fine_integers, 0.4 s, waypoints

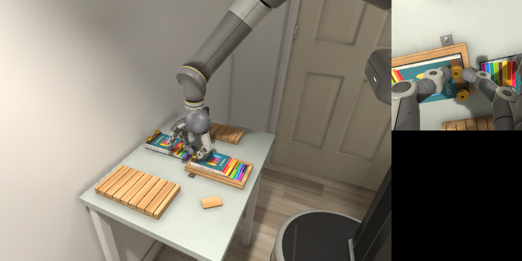R 639 216 68, 0 -1 -100, 94 -35 0, 15, tips 0 -21 175, 30 99 175, 0 18 177, -30 95 176. Base. Camera 368 869 599, 32 -79 -53, -93 -37 -1
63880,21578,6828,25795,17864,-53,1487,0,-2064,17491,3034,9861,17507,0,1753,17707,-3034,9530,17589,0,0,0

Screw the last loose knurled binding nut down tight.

63764,21519,6739,31125,4358,-73,20,0,-1438,17291,3034,9907,17505,0,735,17340,-3034,9499,17600,-4,0,-2
